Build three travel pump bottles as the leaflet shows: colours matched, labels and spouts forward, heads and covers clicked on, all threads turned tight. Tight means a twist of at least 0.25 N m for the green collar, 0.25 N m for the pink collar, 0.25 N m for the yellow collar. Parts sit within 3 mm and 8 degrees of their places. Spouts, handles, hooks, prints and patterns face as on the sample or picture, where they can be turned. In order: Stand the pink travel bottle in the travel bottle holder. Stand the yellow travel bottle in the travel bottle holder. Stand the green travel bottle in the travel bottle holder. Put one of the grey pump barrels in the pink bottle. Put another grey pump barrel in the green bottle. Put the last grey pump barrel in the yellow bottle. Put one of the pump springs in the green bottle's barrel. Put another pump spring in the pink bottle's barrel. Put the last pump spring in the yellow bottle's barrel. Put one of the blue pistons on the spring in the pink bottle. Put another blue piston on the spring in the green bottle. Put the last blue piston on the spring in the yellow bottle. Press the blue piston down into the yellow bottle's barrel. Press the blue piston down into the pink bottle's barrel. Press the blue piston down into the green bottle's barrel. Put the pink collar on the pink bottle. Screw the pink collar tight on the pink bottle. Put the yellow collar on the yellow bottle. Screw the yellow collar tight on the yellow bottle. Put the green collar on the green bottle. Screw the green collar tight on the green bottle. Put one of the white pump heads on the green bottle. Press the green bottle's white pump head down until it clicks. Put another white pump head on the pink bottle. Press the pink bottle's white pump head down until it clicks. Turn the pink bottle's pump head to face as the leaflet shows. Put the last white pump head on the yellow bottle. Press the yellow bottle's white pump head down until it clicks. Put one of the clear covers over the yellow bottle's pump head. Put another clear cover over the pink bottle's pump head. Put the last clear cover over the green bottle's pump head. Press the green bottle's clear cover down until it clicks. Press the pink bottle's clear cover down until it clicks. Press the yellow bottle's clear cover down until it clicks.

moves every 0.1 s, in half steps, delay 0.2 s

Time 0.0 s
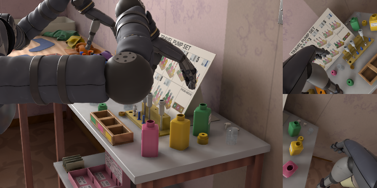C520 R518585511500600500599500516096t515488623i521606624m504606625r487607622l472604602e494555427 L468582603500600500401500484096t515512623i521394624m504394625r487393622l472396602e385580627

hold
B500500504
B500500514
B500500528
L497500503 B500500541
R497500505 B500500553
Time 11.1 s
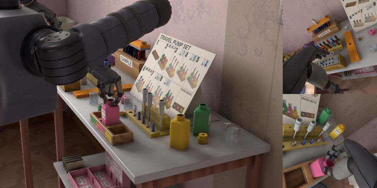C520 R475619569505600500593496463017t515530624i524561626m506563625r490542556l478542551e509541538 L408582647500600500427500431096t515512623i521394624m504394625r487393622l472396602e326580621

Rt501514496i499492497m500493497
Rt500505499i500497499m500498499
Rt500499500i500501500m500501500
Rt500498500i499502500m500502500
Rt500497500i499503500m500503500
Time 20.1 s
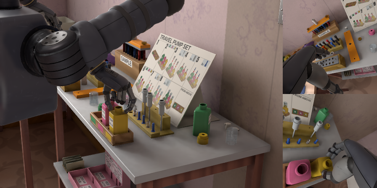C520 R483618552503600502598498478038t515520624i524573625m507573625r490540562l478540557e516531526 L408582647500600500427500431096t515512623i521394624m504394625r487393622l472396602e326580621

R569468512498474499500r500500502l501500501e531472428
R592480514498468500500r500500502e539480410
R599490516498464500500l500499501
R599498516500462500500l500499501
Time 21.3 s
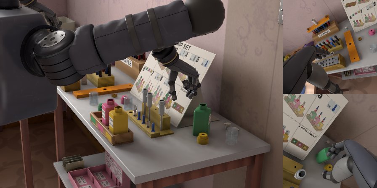C520 R536612561501600501590499544038t515520624i524573625m507573625r490540566l479539560e534533479 L408582647500600500427500431096t515512623i521394624m504394625r487393622l472396602e326580621

R554512511501480498500
R526508506
hold
R500500500
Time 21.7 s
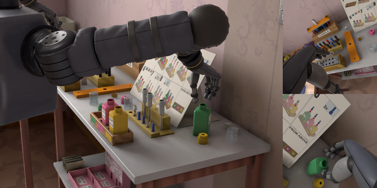C520 R550614564502600501580498560038t515520624i524573625m507573625r490540566l479539560e535539472 L408582647500600500427500431096t515512623i521394624m504394625r487393622l472396602e326580621

hold
R500502500
R500512502500498502500
R499524502
R500530500
R500528498
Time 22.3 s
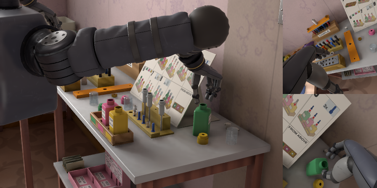C520 R551615564501600501579498561038t515520624i524573625m507573625r490540566l479539560e535540472 L408582647500600500427500431096t515512623i521394624m504394625r487393622l472396602e326580621

R498516500
hold
R500500500
hold
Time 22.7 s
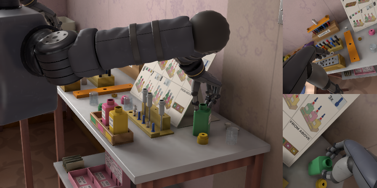C520 R550621564501600501579499561038t515520624i524573625m507573625r490540566l479539560e536543473 L408582647500600500427500431096t515512623i521394624m504394625r487393622l472396602e326580621

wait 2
Rt500505500i500495500m500496500
hold
Rt500505500i500495500m500496500
Rt500504500i500495500m500496500
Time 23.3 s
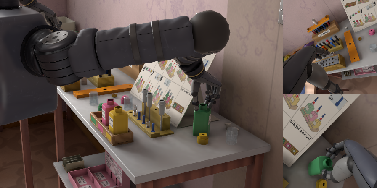C520 R551621564501600501579499561033t515523624i524570625m507571625r490540566l479539560e536543473 L408582647500600500427500431096t515512623i521394624m504394625r487393622l472396602e326580621

Rt500504500i500495500m500496500
Rt500504500i500495500m500496500
Rt500504500i500495500m500495500
Rt500499500i499500500
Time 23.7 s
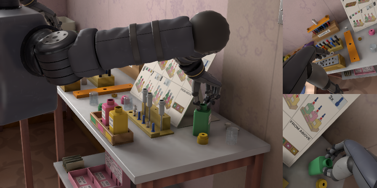C520 R551621564501600501579499561022t515528624i524564625m507566625r490540566l479539560e536543473 L408582647500600500427500431096t515512623i521394624m504394625r487393622l472396602e326580621

Rt500501500i499498500m499500500
Rt501510498i499495499m500498499r500500499l500500499
Rt501518495i499492497m500495497r500500497l501500497
Rt501519494i499491497m500493497
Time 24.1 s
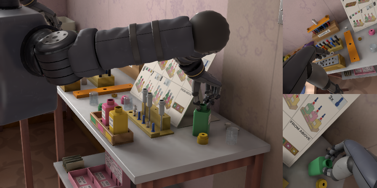C520 R551621564501600501579499561021t515527625i523563626m506564625r490540566l479539560e536543473 L408582647500600500427500431096t515512623i521394624m504394625r487393622l472396602e326580621

R500490500500502500500t502518494i499490497m499492497r500500497l501501497
R500474502500506500500m499491497r500500497l501501497
R497450505500520500500t502518495i498489497
R490424509500540500500t502518494r500500497l500500498e490456527
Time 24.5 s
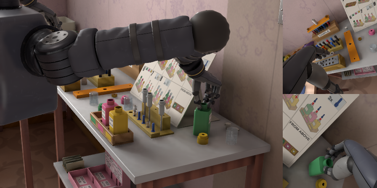C520 R551619564501600501580499560017t515531624i524562626m506564625r490540562l479540556e536543473 L408582647500600500427500431096t515512623i521394624m504394625r487393622l472396602e326580621

R474412513500554500500t502519493m500490496l500500498e485444547
R457416517500562500500i498489496r500501497l500500498e481444565
R443428519498566500500l500501498e477448580
R433440519498568500500e471452590
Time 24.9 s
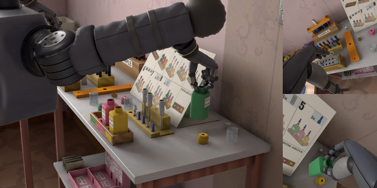C520 R547604566501600501595499533017t515530624i524562626m506563625r490540559l479540553e534535478 L408582647500600500427500431096t515512623i521394624m504394625r487393622l472396602e326580621

R424450519499568502500t502520494r500501499e466460593
R419456520499568502500e460468595
R414464520498568500500r499501499l500501499e447462594
R408470521498568500500e428448592
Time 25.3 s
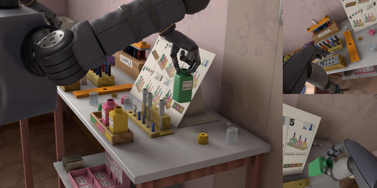C520 R532591570500600501599500483017t515530624i524561625m506563625r490541557l479541552e528525496 L408582647500600500427500431096t515512623i521394624m504394625r487393622l472396602e326580621

R406476521498568500500e423452587
R403482522500568500500r500501499e434476581
R400492521500568500500e444498574
R400498521499568502500e449510568
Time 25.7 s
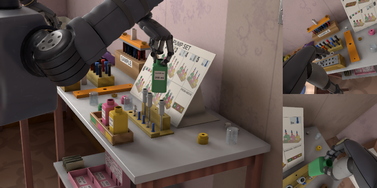C520 R510585575501600500574499433017t515530624i524561625m506563625r490542556l478542551e511514519 L408582647500600500427500431096t515512623i521394624m504394625r487393622l472396602e326580621

R399508523499568502500e455520565
R397516524500566502500e474542560
R399528523500564500500e491566556
R404542520498560500500e501584551
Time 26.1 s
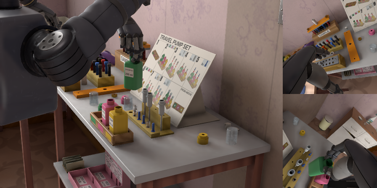C520 R491585579501600499538499408017t515530624i524561625m506563625r490543556l478542551e503516530 L408582647500600500427500431096t515512623i521394624m504394625r487393622l472396602e326580621

R416562519499550502500e505596544
R434578517500538502500e509604535
R455582511500524502500e509602527
R479570505e506574515
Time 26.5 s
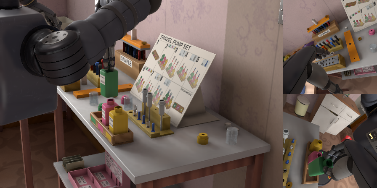C520 R471596583500600498499498400017t515530624i524561625m506563625r490543556l478542551e502533541 L408582647500600500427500431096t515512623i521394624m504394625r487393622l472396602e326580621

R494546501e502540508
R500520500502500500500
hold
hold
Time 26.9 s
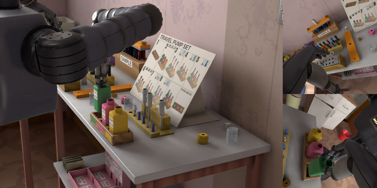C520 R467608585500600498492498400017t515530624i524561625m506563625r490543556l478542551e503549545 L408582647500600500427500431096t515512623i521394624m504394625r487393622l472396602e326580621

hold
R501514498498502500500e502520501
R501528496498502499500e504536501
R501534496498502499500e504540501
R501532498e500524502
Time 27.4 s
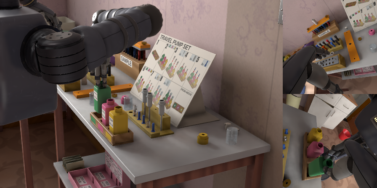C520 R467610584500600498491498400017t515530624i524561625m506563625r490543556l478542551e503550545 L408582647500600500427500431096t515512623i521394624m504394625r487393622l472396602e326580621

R500532500e497514503
R500528500e499518502
R500516500e499510502
Re500502500
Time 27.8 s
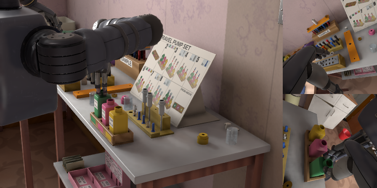C520 R467617584501600497490497401017t515530624i524561625m506563625r490543556l478542551e503557545 L408582647500600500427500431096t515512623i521394624m504394625r487393622l472396602e326581621

hold
hold
Rt501515495i498492497m500493497
Rt500505499i499497499m500498499
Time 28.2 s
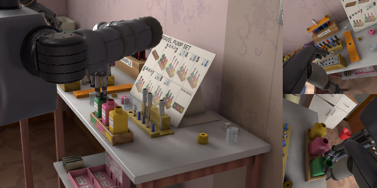C520 R467619584501600497490497401017t515530624i524561625m506563625r490543556l478542551e503558545 L408582647500600500427500431096t515512623i521394624m504394625r487393622l472396602e326580621

Rt500499500i500501500m500501500
Rt500498500i500502500m500502500
Rt500497500i500503500m500503500
Rt500496500i500504500m500504500
Rt500495500i500506500m500504500r500500503l500498504
Rr500499503l500499503
Rt501497500r500498507l501498506
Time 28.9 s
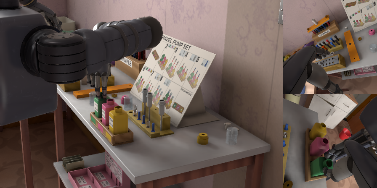C520 R467619584501600497490497401025t515526624i524566626m506567625r490543556l478542551e503558545 L408582647500600500427500431096t515512623i521394624m504394625r487393622l472396602e326580621

Rt501498500i499500500r500499503l501500503
R500498500r500500502l500500503
R502480500500498500500t500500501r500500502l500500502
R508462500500492500500t500501500
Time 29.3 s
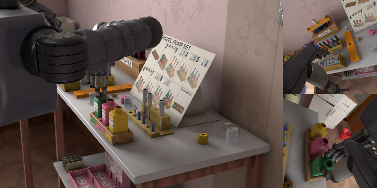C520 R467619584501600497490497401031t515523624i524569625m506569625r490541562l479540556e503558545 L408582647500600500427500431096t515512623i521394624m504394625r487393622l472396602e326580621

R535462499500474500500t500502500r500500502
R564472498500452500500r500500502l501500501e511460487
R580480498500440500500e513450484
R584484499500438500500e517456479
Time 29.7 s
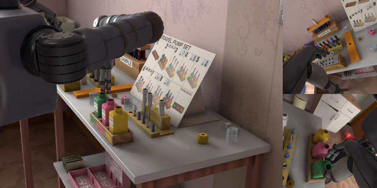C520 R472613584501600497504497400030t515523624i523569625m506569625r490541564l478540558e504554545 L408582647500600500427500431096t515512623i521394624m504394625r487393622l472396602e326580621

R584488499500438500500r500499501e521464476
R584492499500436500500e517446471
R582496500498436500500e511436470
R579500501498440500500e516452467
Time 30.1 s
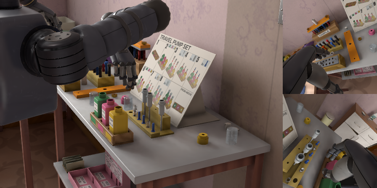C520 R490610584502600498548497413030t515524624i523569625m506569625r490540566l479540559e508545540 L408582647500600500427500431096t515512623i521394624m504394625r487393622l472396602e326580621

R562510499500452500500e521478470
R543518499500468500500
R521512501500484500500
R506504500
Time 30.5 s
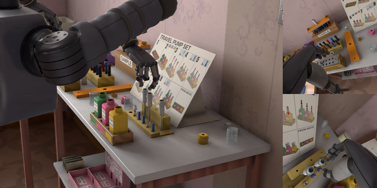C520 R505611584502600498579497438030t515524624i523569625m506569625r490540566l479540559e512535533 L408582647500600500427500431096t515512623i521394624m504394625r487393622l472396602e326580621

hold
hold
R498512499500500498500
R498524499
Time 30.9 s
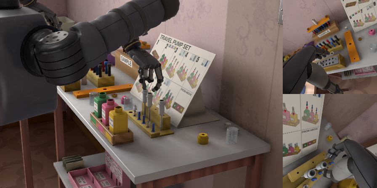C520 R507612584502600498581497442030t515524624i523569625m506569625r490540566l479540559e513535532 L408582647500600500427500431096t515512623i521394624m504394625r487393622l472396602e326580621

R498528499
R500524500
R500514500
hold
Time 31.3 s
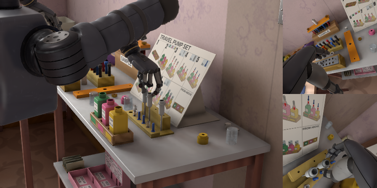C520 R507617584503600498581496442030t515524624i523569625m506569625r490540566l479540559e513538533 L408582647500600500427500431096t515512623i521394624m504394625r487393622l472396602e326580621

hold
Rt500504500i500496500m500496500
Rt500505500i500495500
Rt500505500i500495500m500496500
Rt499505500i500495500m500495500
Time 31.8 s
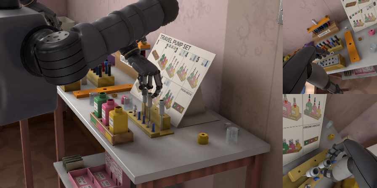C520 R507618584503600498581496442026t515526624i523567626m506567625r490540566l479540559e513539533 L408582647500600500427500431096t515512623i521394624m504394625r487393622l472396602e326580621

Rt499504500i500495500
Rt500504500i500494500m500495500
Rt501500500i500499500m500495500
Rm500498500
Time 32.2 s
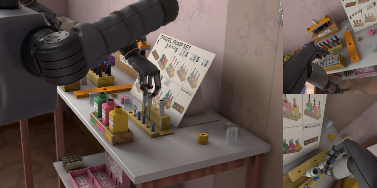C520 R507618584503600498581496442015t515531625i524561626m506561625r490540566l479540559e513539533 L408582647500600500427500431096t515512623i521394624m504394625r487393622l472396602e326580621

Rt500506498i500497499m500499499
Rt500509498i500495499r500500497l500500498
R500498500t500507498i500496499
R498482499500498500500m500498499r500500497l500500497
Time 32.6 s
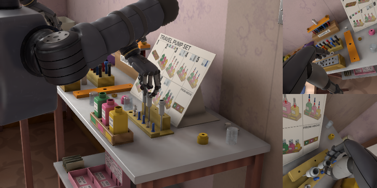C520 R507618584503600498581496442013t515531624i524560626m506560625r490540566l479540559e513539533 L408582647500600500427500431096t515512623i521394624m504394625r487393622l472396602e326580621

R493460496500496500500t501505499i499496499m500497499r500500497
R479440489500486500500l500501498
R462428481500476500500r500501498l500501498
R448426472500468500500
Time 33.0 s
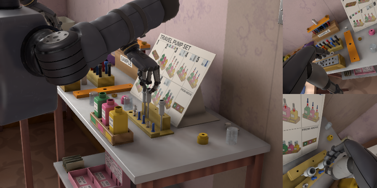C520 R506612584503600498583496444012t514532624i524559626m506560625r490540562l479540556e513536532 L408582647500600500427500431096t515512623i521394624m504394625r487393622l472396602e326580621

R436432469500462502500t502506499r500501499
R432440468500458502500t502507498r500501498l500500499
R430446466500456500500i499495498m500497498
R427452463500456500500l500500499e476442477
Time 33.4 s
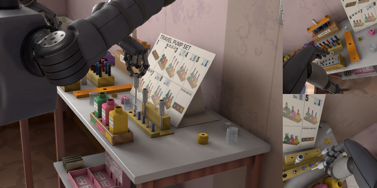C520 R492595577503600500596497471012t515532624i524559626m506560625r490541560l478541554e512522525 L408582647500600500427500431096t515512623i521394624m504394625r487393622l472396602e326580621

R427462463498456500500r500501499e467436477
R441480470498464500500l501501499e474458486
R460496479498474500500
R481502490
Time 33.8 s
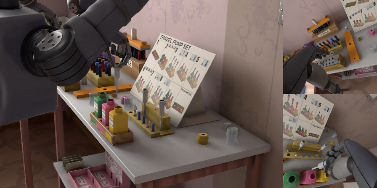C520 R478588570504600500600496499011t515532624i524559625m506559624r490542558l478541553e508513521 L408582647500600500427500431096t515512623i521394624m504394625r487393622l472396602e326580621

R496502499500496502500
hold
R500500500500500500500
R500502498
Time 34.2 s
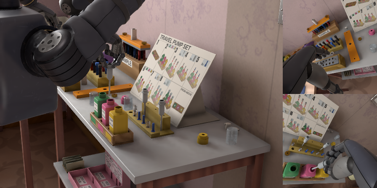C520 R475588568503600500600497508011t515532624i524559625m506559624r490542558l479542552e506511521 L408582647500600500427500431096t515512623i521394624m504394625r487393622l472396602e326580621

R502516500495500497500
R502534500490500494500
R502560500t502507498m500499500r499500499
R500578500
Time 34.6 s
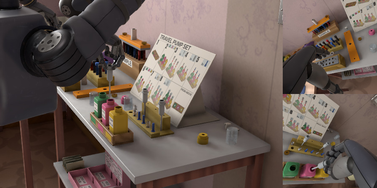C520 R475590568504600498600496508011t515532624i524559625m506559624r490542558l479542552e506511522 L408582647500600500427500431096t515512623i521394624m504394625r487393622l472396602e326580621

R500572498500500498500
R500556498
R500546500
R500542500
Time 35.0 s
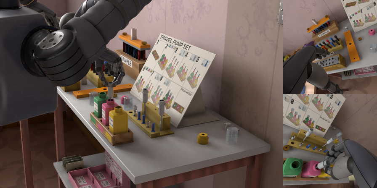C520 R475605568507600495599494508011t515533624i524559626m506560625r490542557l479542552e505518530 L408582647500600500427500431096t515512623i521394624m504394625r487393622l472396602e326580621

R500538500e506530517
R502534500e508532515
R501522498e504518507
R500508498
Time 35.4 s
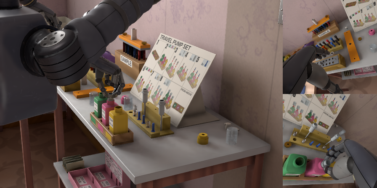C520 R475614568506600495599494508011t515533624i524559626m506560625r490542557l479542552e505525534 L408582647500600500427500431096t515512623i521394624m504394625r487393622l472396602e326580621

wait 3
Rt501505499i499496499
Rt500502500i500499500m500499500
Rt500499500i500501500m500501500
Rt500498500i500502500m500503500
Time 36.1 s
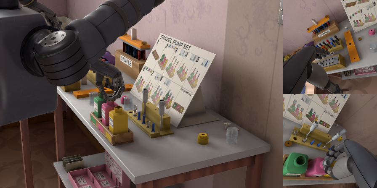C520 R475615568507600496599494508013t515532624i525560626m506559624r490542557l479542552e505527535 L408582647500600500427500431096t515512623i521394624m504394625r487393622l472396602e326580621

Rt500497500i500503500m500504500
Rt500495500i500504500m500505501
Rt500492500i500510500m500509501r500499504l500499502
Rt500495500i499507500m500506501l501497503
Rt500498500l501498503
Rr500500502l500500502
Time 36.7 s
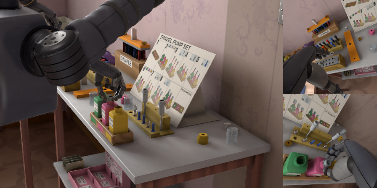C520 R475616568507600496599494508024t515526624i525566626m506566625r490542558l478541553e505527535 L408582647500600500427500431096t515512623i521394624m504394625r487393622l472396602e326580621

R500496500r500500502l500500502
R503478503500498500500r500500502
R511462510500492502500r500500502l500500502
R534464531501470504500r500500502
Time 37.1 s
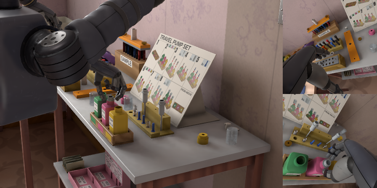C520 R475615568507600496599494508030t515524624i524570626m506569625r490541563l478539557e505527535 L408582647500600500427500431096t515512623i521394624m504394625r487393622l472396602e326580621

R561478553501448504500r500500502l501500502
R574494564501438504500
R577502567503434505500r500499501
R577508567505434505500e553518433
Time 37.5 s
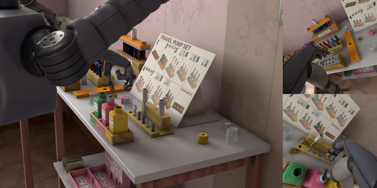C520 R484609576505600497594496534030t515524624i524570626m506569625r490541565l479539559e511523527 L408582647500600500427500431096t515512623i521394624m504394625r487393622l472396602e326580621

R572512564505436503500
R559514553504446501500
R545514538504462501500
R524508521502480501500
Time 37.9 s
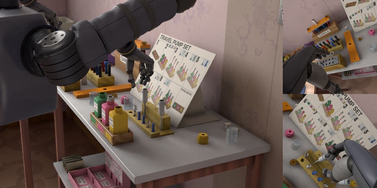C520 R499610590502600501568498573030t515524624i524570626m506569625r490540566l479539559e523527513 L408582647500600500427500431096t515512623i521394624m504394625r487393622l472396602e326580621

R508502506
hold
hold
R498512500
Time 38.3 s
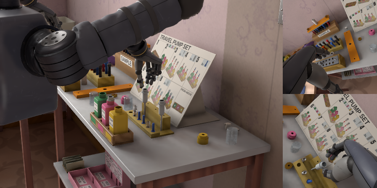C520 R503612594501600502558497581030t515524624i524570626m506569625r490540566l479539559e526530509 L408582647500600500427500431096t515512623i521394624m504394625r487393622l472396602e326580621

R498524500
R498528500
R500524500
R500516500
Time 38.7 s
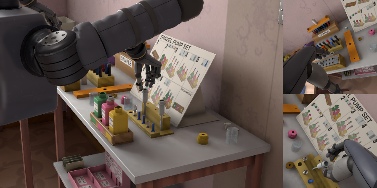C520 R503615594501600502558497581030t515524624i524570626m506569625r490540566l479539559e526531510 L408582647500600500427500431096t515512623i521394624m504394625r487393622l472396602e326580621

R500506498
hold
hold
hold
hold
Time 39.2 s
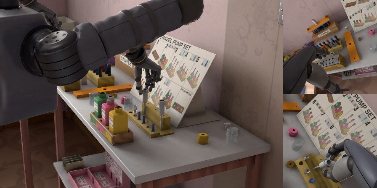C520 R503618594501600502558497581030t515524624i524570626m506569625r490540566l479539559e526534511 L408582647500600500427500431096t515512623i521394624m504394625r487393622l472396602e326580621

Rt500505500i500494500m500495500
hold
Rt500505500i500494500m500495500
Rt500504500i500493500m500495500
Rt500504500i500494500m500495500
Rt500504500i500493499m500495500
